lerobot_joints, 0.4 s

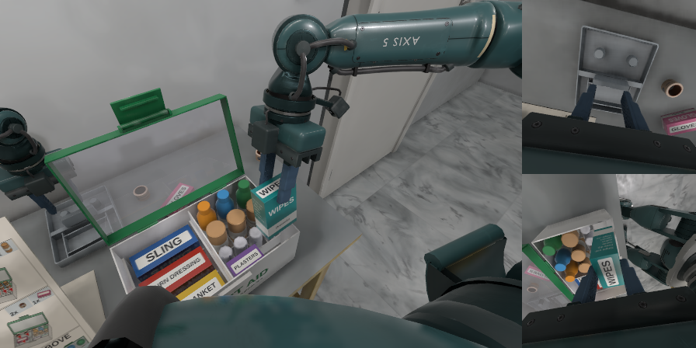R joints 105 53 -100 122 -66 81 143, 337 -151 237, -20 20 -96, -96 -24 15, 36. L joints 91 31 -112 64 -80 72 -135, 581 245 97, 0 2 -100, 23 -97 -2, 41. Torso joints 425. Base. Head -22 47. Camera 103 -30 552, 63 -26 -73, -38 -92 0
{"right_j1.pos": 104.8, "right_j2.pos": 52.6, "right_j3.pos": -99.7, "right_j4.pos": 121.6, "right_j5.pos": -66.1, "right_j6.pos": 80.9, "right_j7.pos": 143.3, "right_grip.pos": 33, "left_j1.pos": 91.1, "left_j2.pos": 30.8, "left_j3.pos": -112.1, "left_j4.pos": 64.0, "left_j5.pos": -80.5, "left_j6.pos": 71.6, "left_j7.pos": -135.1, "left_grip.pos": 38, "t1.pos": 425.0, "forward.pos": 0.0, "left.pos": 0.0, "turn_left.pos": 0.0, "pan.pos": -22.5, "tilt.pos": 47.1}

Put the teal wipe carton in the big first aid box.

{"right_j1.pos": 99.8, "right_j2.pos": 52.9, "right_j3.pos": -104.9, "right_j4.pos": 123.0, "right_j5.pos": -74.0, "right_j6.pos": 74.0, "right_j7.pos": 142.8, "right_grip.pos": 29, "left_j1.pos": 89.7, "left_j2.pos": 29.8, "left_j3.pos": -112.2, "left_j4.pos": 62.7, "left_j5.pos": -80.7, "left_j6.pos": 70.6, "left_j7.pos": -134.3, "left_grip.pos": 83, "t1.pos": 425.5, "forward.pos": 0.0, "left.pos": 0.1, "turn_left.pos": 0.0, "pan.pos": -22.4, "tilt.pos": 47.1}
